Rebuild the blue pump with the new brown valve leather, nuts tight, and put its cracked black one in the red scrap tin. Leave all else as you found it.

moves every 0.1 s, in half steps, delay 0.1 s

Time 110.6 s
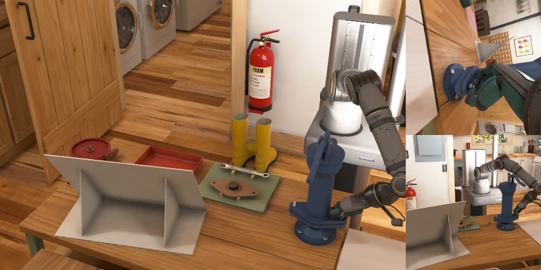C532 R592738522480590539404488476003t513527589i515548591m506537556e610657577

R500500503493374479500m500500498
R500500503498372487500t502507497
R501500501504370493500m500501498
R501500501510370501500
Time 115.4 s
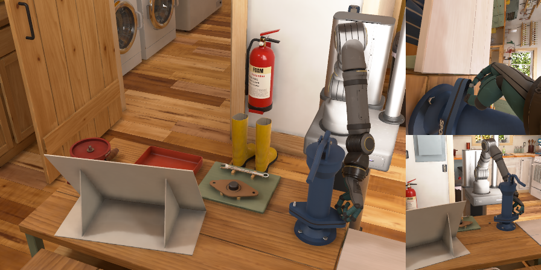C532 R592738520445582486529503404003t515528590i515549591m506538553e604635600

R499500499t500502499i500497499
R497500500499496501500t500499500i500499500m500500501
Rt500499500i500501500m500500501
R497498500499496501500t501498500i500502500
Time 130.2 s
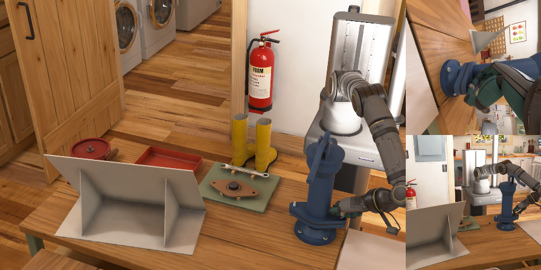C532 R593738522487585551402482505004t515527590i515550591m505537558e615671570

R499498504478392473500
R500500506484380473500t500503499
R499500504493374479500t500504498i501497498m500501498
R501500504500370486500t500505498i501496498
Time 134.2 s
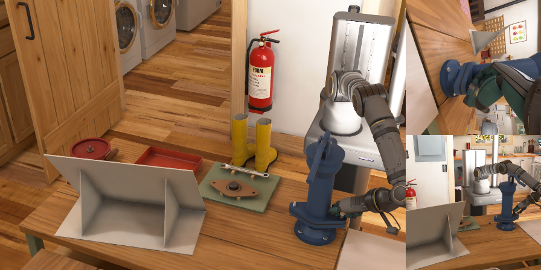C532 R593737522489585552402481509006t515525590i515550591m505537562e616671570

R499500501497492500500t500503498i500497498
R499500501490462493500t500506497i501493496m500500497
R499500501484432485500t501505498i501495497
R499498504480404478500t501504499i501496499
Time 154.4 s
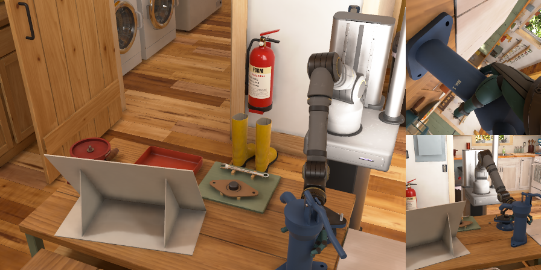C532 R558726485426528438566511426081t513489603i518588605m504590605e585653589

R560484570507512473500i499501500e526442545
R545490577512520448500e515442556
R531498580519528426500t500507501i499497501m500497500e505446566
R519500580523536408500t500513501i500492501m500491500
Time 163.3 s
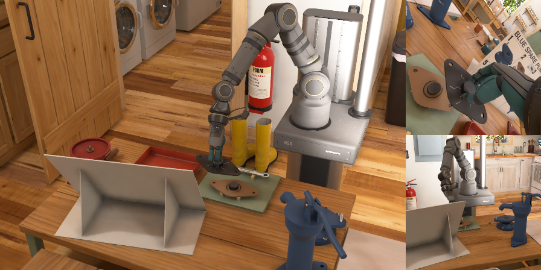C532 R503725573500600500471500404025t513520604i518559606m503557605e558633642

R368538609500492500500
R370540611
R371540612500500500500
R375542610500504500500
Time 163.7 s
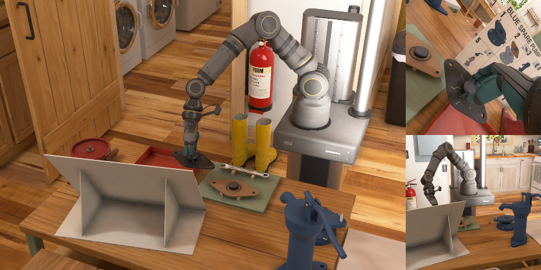C532 R483730589500600500475500403025t513520604i518559606m503557605e546642649

R391540600501508501500
R411536586501510501500
R440526559
R465516533
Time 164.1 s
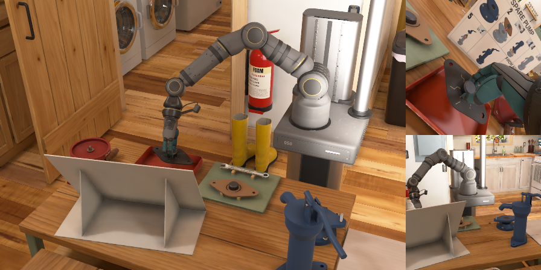C532 R466737604501600500472500404025t513520604i518559606m503557605e537653653

hold
hold
R500498500
hold
hold
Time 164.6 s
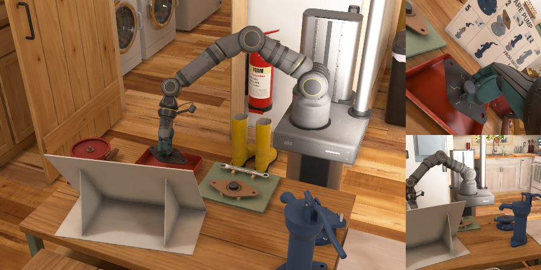C532 R463738607500600500471500404025t513520604i518559606m503557605e535657654

hold
hold
R503498497
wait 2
Rt501518495i499485496m501497500
hold
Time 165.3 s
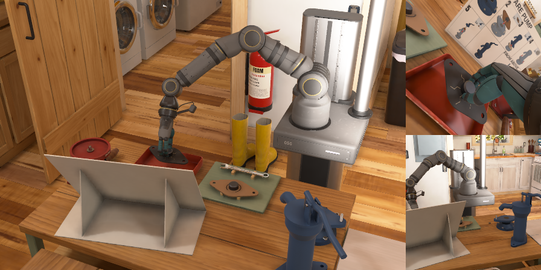C532 R464738607500600500471500404025t513520604i518559606m503557605e535656654

hold
R504520499500504500500
R507544498500506500500
R507564498500506500500
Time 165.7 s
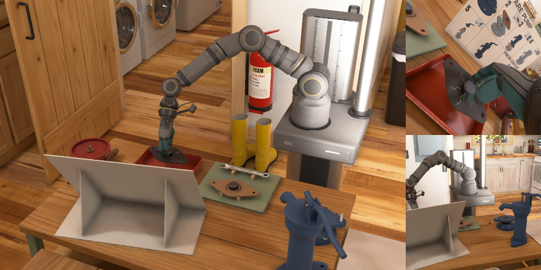C532 R464738606500600500470500404025t512520604i518559606m504557606e535656654

R506570500
R504562499
R503548497500502500500t502514497i499489497m500497499
R501530499t501505499i500496499m500499499
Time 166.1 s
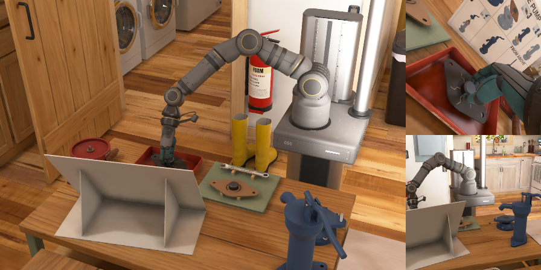C532 R465748607500600500468500405025t512520604i518559606m504557606e533660655

Rt500499500i500501500m500501500
Rt500499500i500501500m500502500
Rt500498500i500502500m500502500
Rt500498500i500502500m500503500
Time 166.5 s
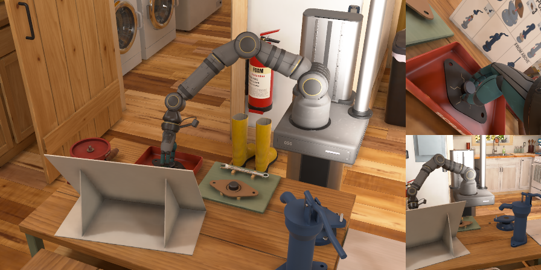C532 R465752606500600500467500406030t512518604i518561606m504559605e532662655

Rt500495500i500506500m500506500
Rt500495500m500506500
Ri500505499
Ri500503499
Ri500501500
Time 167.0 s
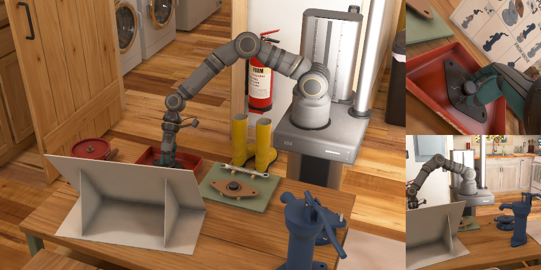C532 R465752607500600500467500406040t512513604i518566606m504565605e532663655

Ri500499500
Rm499500500
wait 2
R500480497t500498500i500502500m500502500
R504458496500498500500
R517436486499496499500
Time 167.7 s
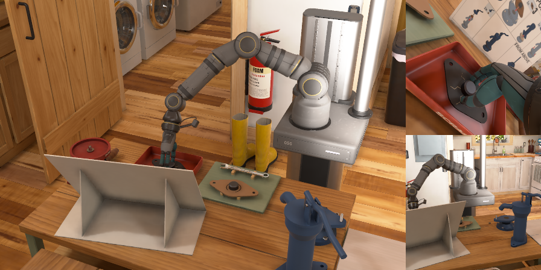C532 R465751606500600500467500406042t512512604i518567605m503566605e532661655

R538426473500492497500
R569432452499486496500
R597444432500482494500
R619460415501480493500
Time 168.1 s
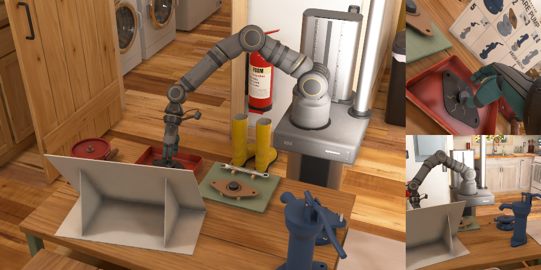C532 R471741602501600500472500404044t512511604i518568605m503567605e538652654

R632474405503480494500
R639484401503480494500
R642490401500480497500
R643492402500480500500
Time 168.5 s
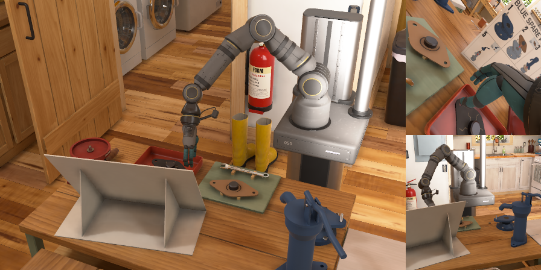C532 R488737590503600501480501402044t512511604i518568605m503567605e543645651

R639494406499480504500
R626494416499482504500
R607496431497486506500
R574498452499490504500
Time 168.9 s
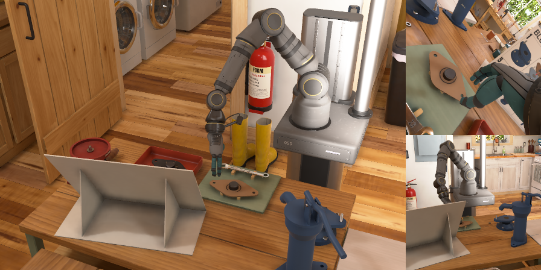C532 R509736576502600501490501400044t512511604i518568605m503567605e549639647

R544498473
hold
hold
R501500499
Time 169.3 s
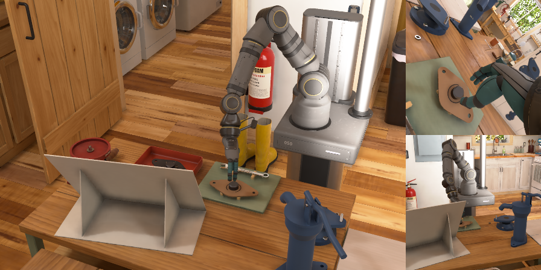C532 R519735571500600500495500400044t512511604i518568605m503567605e552637645

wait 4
R497500500
hold
hold
hold
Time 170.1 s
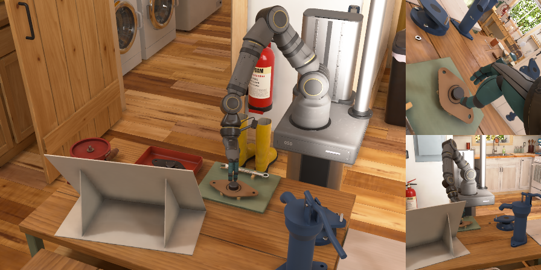C532 R519735571500600500495500400044t512511604i518568605m503567605e551637645

hold
R501518501500502500500
R501536501500504500500
R503552503
R501554501500504500500
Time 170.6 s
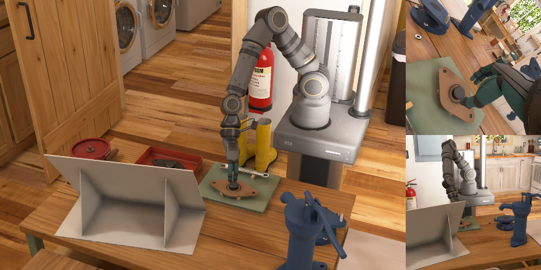C532 R519737571500600500494500400044t512511604i518568605m503567605e550638645

R501550501
R500540500
R500526500
hold
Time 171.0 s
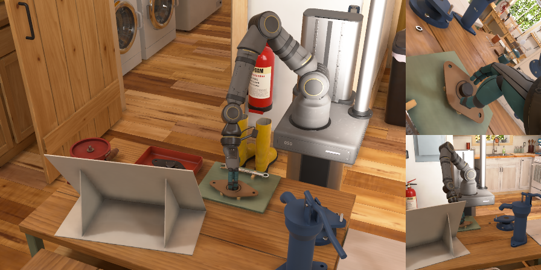C532 R519746571500600500492500400044t512511604i518568605m503567605e544643646

hold
Rt501503500i500497500m500497500
Rt501509500i500491500m500491500
Rt500512500i500488500m500488500
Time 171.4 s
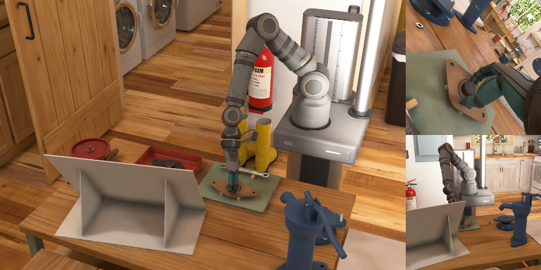C532 R519747571500600500492500400044t512511604i518567605m503567605e544644646

Rt500511500i500489500m500488500
Rt500509500i500500501m500494500
Rt500503499i500498499m500499499
Rt501511497i499494498m500498498
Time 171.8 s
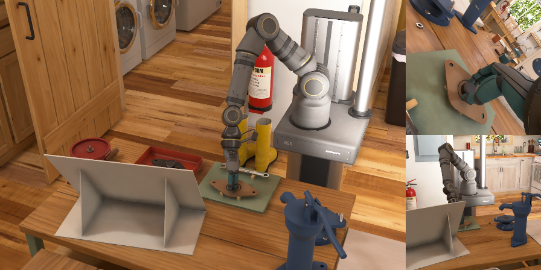C532 R519747571500600500492500400028t513519605i518559606m503558606e544644646

Rt501516495i499489497m500495497
hold
Rt501516496i500488497m501493498
hold
Rt501517495i500488497
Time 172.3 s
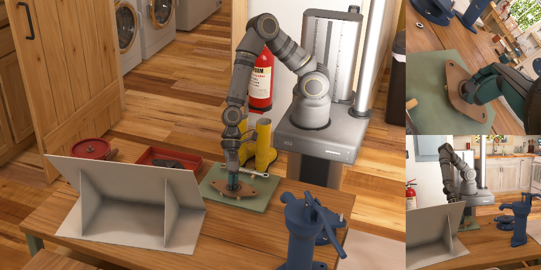C532 R519747571500600500492500400026t513520604i518558605m503557605e544644646

Ri499488497m500493498
Rt502518495
hold
R500498500t502519495i499487497
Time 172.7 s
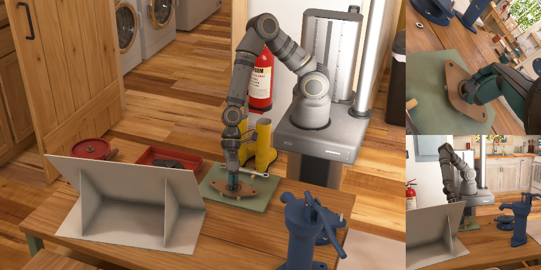C532 R519747571500600500492500400025t513520604i518558605m503557605e544644646

R500488500
R501474499
R510456493
R521442484
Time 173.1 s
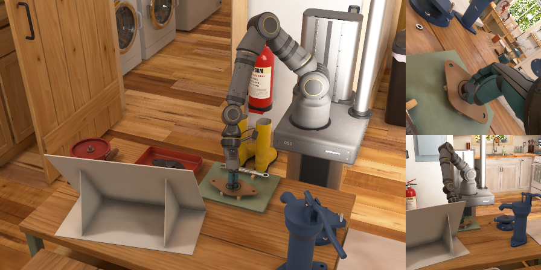C532 R519744571500600500492500400025t513520604i517558606m503557605e546642646

R545434471
R569434455
R595440439
R611446429500502500500
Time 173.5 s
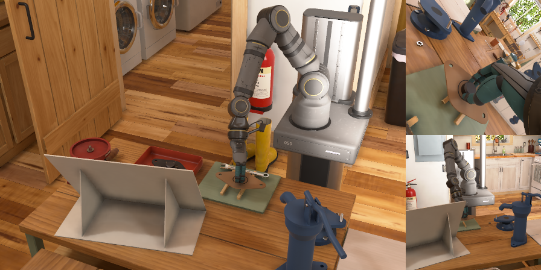C532 R526735567500600500492500400025t513520604i517558606m503557605e552637644

R622452424
R622456424
R611460432
R591466444
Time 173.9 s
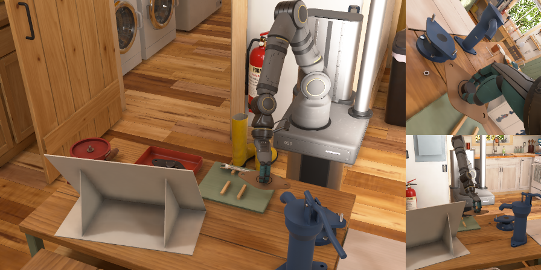C532 R546727555500600500491500400025t513520604i517558606m503557605e568629636

R563476461
hold
R514492489
hold
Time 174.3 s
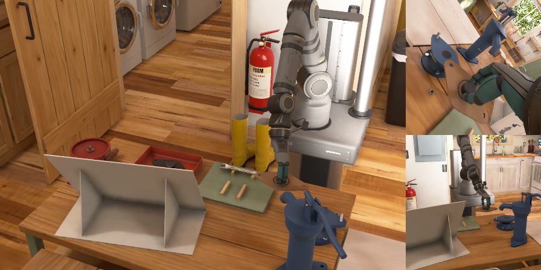C532 R554724550500600500491500400025t513520604i517558606m503557605e574628634

R500498497
hold
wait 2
B500504500
B500516500
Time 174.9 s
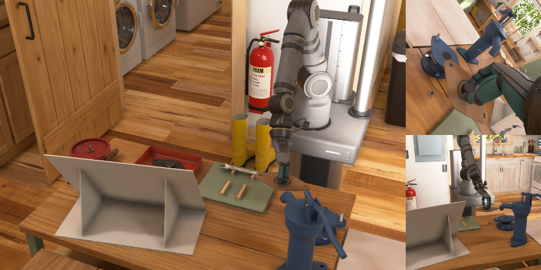C532 R554724550500600500491500400025t513520604i517558606m503557605e574628633

B500533500
B500546500
B500550501
B500546501
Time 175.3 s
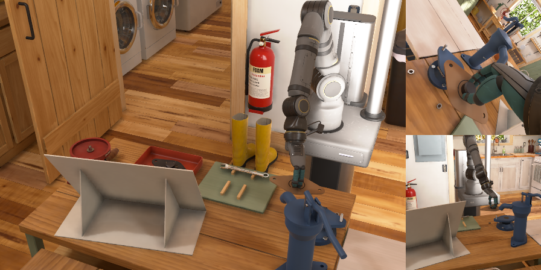C532 R567724544500600500491500400025t513520604i517558606m503557605e584628629

B500534500
B500518500
hold
hold
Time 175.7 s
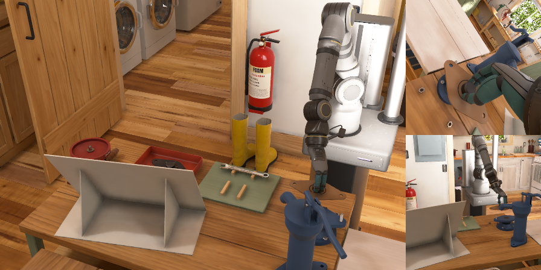C532 R579724539500600500492500400025t513520604i517558606m503557605e597628623

hold
hold
hold
hold
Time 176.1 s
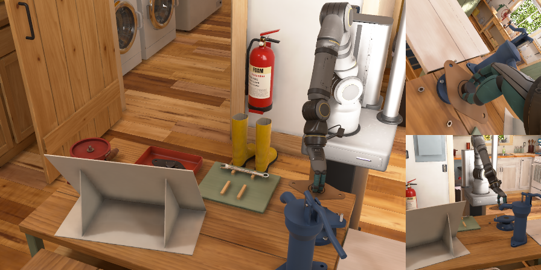C532 R578724540500600500492500400025t513520604i517558606m503557605e597628623

R497502480500500497500
R495508462500500494500
R494516444500500492500
R491522438
R492524445500502494500
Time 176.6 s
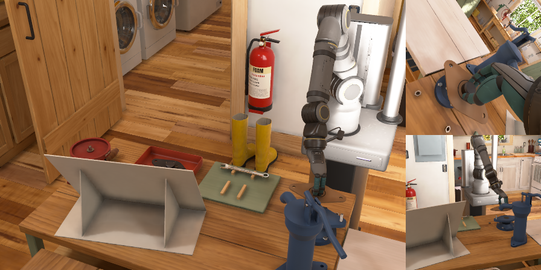C532 R578725536502600500492500400025t513520604i517558606m503557605e594629620

R495524456
R497518472
hold
hold
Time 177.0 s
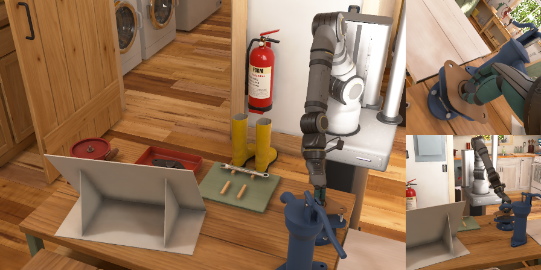C532 R577729528505600500491501400025t513520604i517558606m503557605e590632613

hold
hold
R501504499
R501508499501500501500
R501514499
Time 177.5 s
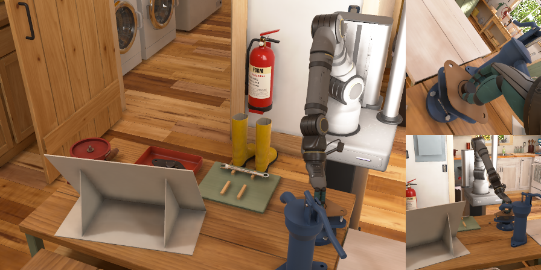C532 R577729527505600500491500400025t513520604i517558606m503557605e589633612

R501518499
R500524500
R500528500
R500532500
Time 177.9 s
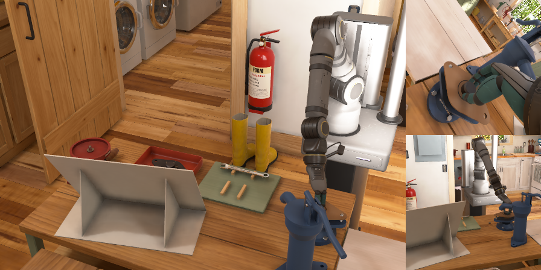C532 R578733527504600501491501400025t513520604i517558606m503557605e588634610

R499530499t500514496i500490497m500495498
R500522500t500505499i500497499m500498499
Rt500499500i500501500m500501500
Rt500499500i500502500
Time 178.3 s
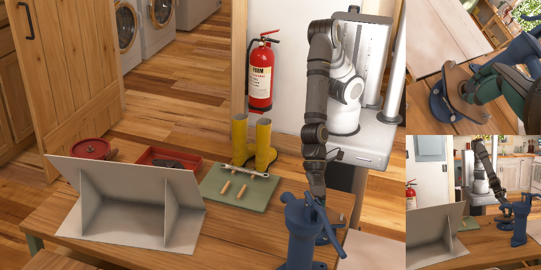C532 R578737527504600501491501400027t513519604i518559605m503557605e586636609

Rt500499500i500502500m500502500
Rt500498500i500502500m500503500
Rt500495500i500505500m500507500
Rt500492500i500507500m500509500
Rt500495500m501508500
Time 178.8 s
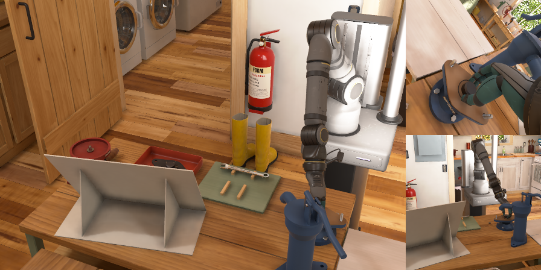C532 R578737527504600501491501400033t513516605i518562606m503561605e586636609

Rm501506500
hold
hold
hold
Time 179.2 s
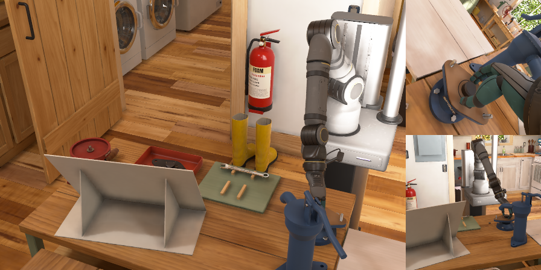C532 R578737527504600501491501400045t512511605i518568606m504569605e586636609

hold
R499486499
R500470494497496503500t500497500i500503500m500502500
R503452483493484510500t500492500i500508500m500507500
R504444467485470521500t500486500i500513500m500512500
R504448448476456538500t500483499i500516499m500515500
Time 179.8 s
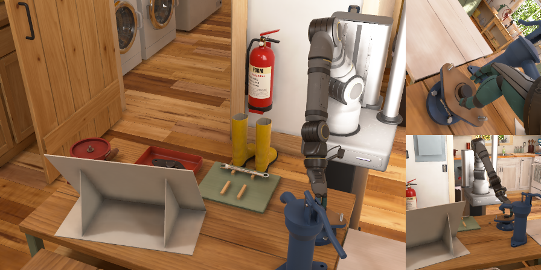C532 R578733526501600499495499400054t512507605i518572606m504573605e587635610

R503454431470446557500t500485498i500512499m500514499
R500464419464444574500i500508499m500509500
R498470417461444585500i500504499
R496476418462448594500
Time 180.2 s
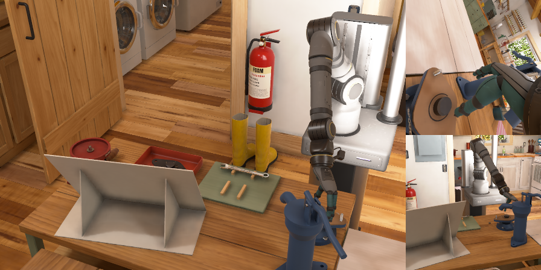C532 R577726514471593477528485405081t512490603i518589604m504589605e586636609

R495480425464454599500
R491486432466460604500i500502499e523520442
R484490439467466602500
R477496452471472592500
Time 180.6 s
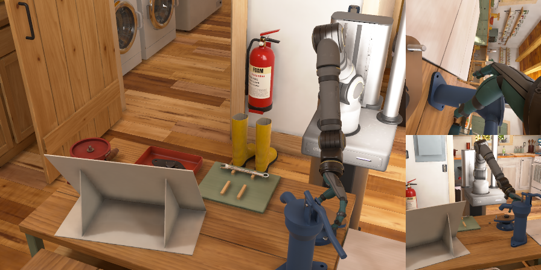C532 R575722501438561451556490418081t512490603i518585605m504590606e589639601

R473500462476480580500
R480502475482486555500
hold
R494500494496496516500
